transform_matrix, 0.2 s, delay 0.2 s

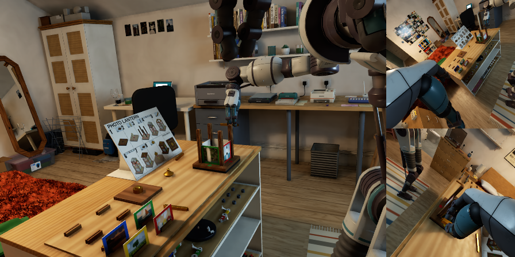R 357 -739 193, 3 -2 -100, 26 97 -1, 7, tips 22 44 153, 34 72 154, 9 71 154. L 247 454 572, 0 0 -100, -71 70 0, 119, tips 22 14 152, 30 -130 154, 6 -130 154. Base. Camera 294 758 568, 17 -95 -25, -98 -16 -8
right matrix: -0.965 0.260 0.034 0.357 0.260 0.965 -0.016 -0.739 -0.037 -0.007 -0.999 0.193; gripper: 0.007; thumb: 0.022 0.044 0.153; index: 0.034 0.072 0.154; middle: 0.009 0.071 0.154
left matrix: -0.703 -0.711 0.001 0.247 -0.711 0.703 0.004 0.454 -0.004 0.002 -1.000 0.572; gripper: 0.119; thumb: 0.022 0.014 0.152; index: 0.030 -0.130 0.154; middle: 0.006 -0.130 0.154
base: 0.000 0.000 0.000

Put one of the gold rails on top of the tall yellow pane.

right matrix: -0.949 0.311 0.058 0.380 0.311 0.950 -0.017 -0.700 -0.060 0.002 -0.998 0.249; gripper: 0.000; thumb: 0.024 0.061 0.147; index: 0.033 0.064 0.152; middle: 0.008 0.063 0.150
left matrix: -0.703 -0.711 0.001 0.247 -0.711 0.703 0.005 0.454 -0.004 0.003 -1.000 0.572
